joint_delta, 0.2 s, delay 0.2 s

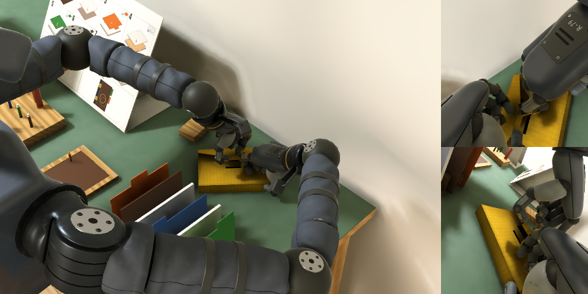R joints 66 45 -75 80 120 -60 -71, 551 -148 16, 1 22 -97, 2 97 22, 24, tips 16 20 107, 16 74 108, 6 43 74, -10 40 66, -21 39 59. L joints 84 6 -92 86 55 -84 85, 544 -76 50, -15 -1 -99, -99 -4 15, 14, tips 17 -26 106, 17 -66 107, 6 -43 74, -10 -40 66, -22 -39 60. Torso joints 593. Camera -185 -735 1033, 52 50 -69, 68 -73 -1

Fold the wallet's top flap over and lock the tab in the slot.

R497498499496499501497501t500500500i499502501m500500500r500500500l500500500 L483492458519396533540501t501500501i500500500m500500500r500500501l500500501
